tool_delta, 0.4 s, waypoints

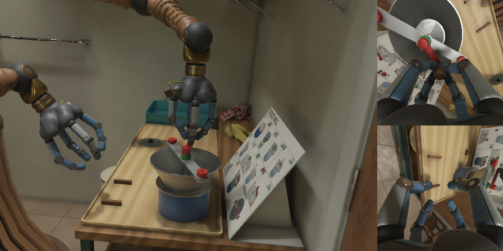R -264 392 869, 62 78 5, 58 -41 -71, 60, tips 0 -39 179, 39 0 179, 0 40 179, -40 0 179. L 28 322 908, 0 100 0, -100 0 -8, 15, tips 0 16 178, 17 -1 177, 1 -18 178, -17 0 178. Base. Camera 1337, 2 31 95, 100 -6 0

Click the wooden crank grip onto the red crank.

R500500499500500500499t500500500i500500500m500500500r500500500 L501502494500500499486t500482489i473501482m500529481r529500481 B500500500
